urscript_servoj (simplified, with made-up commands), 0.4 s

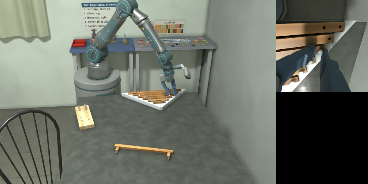R joints -33 32 110 13 23 62, 499 333 790, 17 22 -96, 63 73 27, 18. Torso joints 51. Base. Camera 1700 -596 1584, -77 43 -46, 48 88 0
servoj([-0.5789, 0.5519, 1.9272, 0.2295, 0.4075, 1.0850])
rq_move(204)
set_torso([0.051])
set_base([0.000, 0.000, 0.0000])

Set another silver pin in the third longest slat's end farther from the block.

servoj([-0.5822, 0.5336, 1.9091, 0.1805, 0.4598, 1.1347])
rq_move(201)
set_base([0.000, 0.000, -0.0001])
